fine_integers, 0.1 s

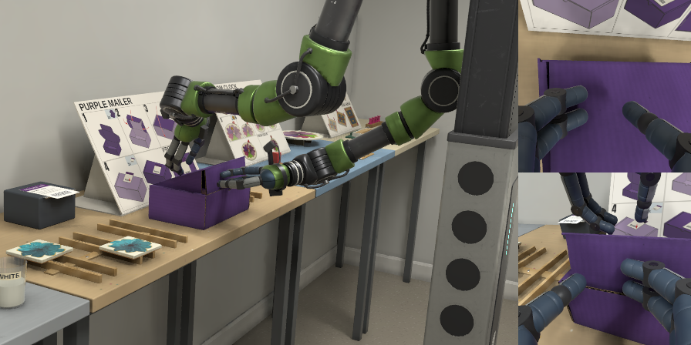R 471 -26 109, 92 35 -18, 36 -93 0, 32, tips 0 -26 145, 12 23 146, -12 24 147. L 585 -16 138, 35 -31 -88, -12 -95 28, 32, tips 0 25 145, 12 -24 147, -12 -23 146. Base. Camera -290 1416 491, 41 -88 -21, -90 -44 6
47122,-2602,10937,-22143,-4122,-18460,3241,0,-2591,14546,1151,2324,14609,-1152,2395,14672,58501,-1585,13782,27831,-944,5300,3177,0,2543,14531,1152,-2422,14703,-1151,-2266,14602,0,0,0

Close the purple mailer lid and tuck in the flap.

47180,-2544,11070,-22109,-4145,-18476,3331,0,-2564,14540,1152,2524,14709,-1152,2474,14698,58065,-1565,13289,27840,-886,5165,3264,0,2515,14537,1152,-2436,14703,-1152,-2566,14702,-4,-10,-1
